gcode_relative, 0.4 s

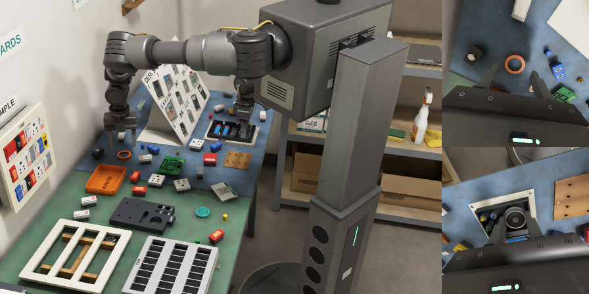R 388 -53 39, 0 0 -100, -59 81 0, 39. L 588 354 56, 0 0 -100, -56 -83 0, 66. Base. Camera -729 1071 1045, 61 -55 -56, -66 -75 2

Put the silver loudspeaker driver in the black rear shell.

T1 G91 G1 X0.3 Y0.0 Z-0.8 A0.0 B0.0 C0.0 S54.2
T2 G91 G1 X-1.0 Y1.6 Z-33.1 A0.0 B0.0 C0.0 S59.7
